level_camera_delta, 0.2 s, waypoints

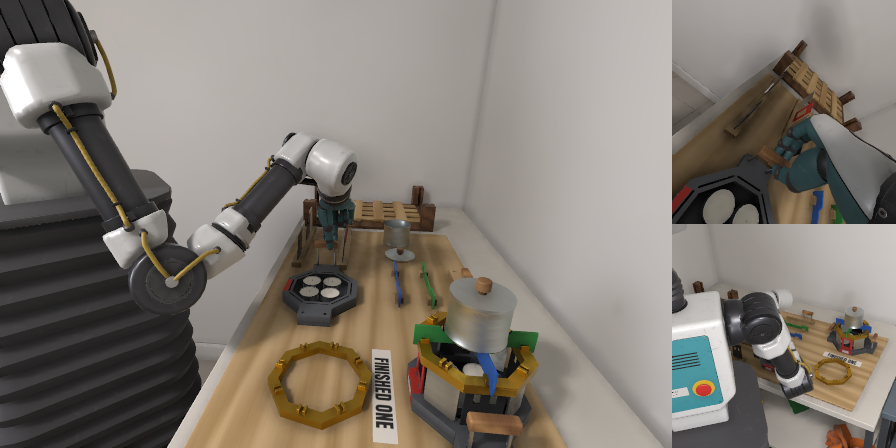R -9 298 696, 3 100 3, 4 -3 100, 9, tips 15 34 124, 24 58 125, 6 57 125, -10 43 56, -22 42 51. Base. Camera 391, 0 35 94, 100 -1 0

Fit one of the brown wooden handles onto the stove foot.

R500511499501500501491t503533485i497484494m499482490r500500500l501500500 B500500500
